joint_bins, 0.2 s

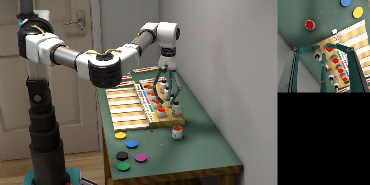R joints 89 50 -82 113 89 -96 -65, 562 -212 123, 0 -1 -100, -62 79 -1, 31, tips 0 -22 199, 19 11 199, -19 11 200. Torso joints 325. Base. Camera 316 -1632 842, 8 90 -43, 100 -9 -1

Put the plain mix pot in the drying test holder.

127 129 128 127 127 128 126 46 128 128 128 128 128 128 128 128 128 128 128 128 128
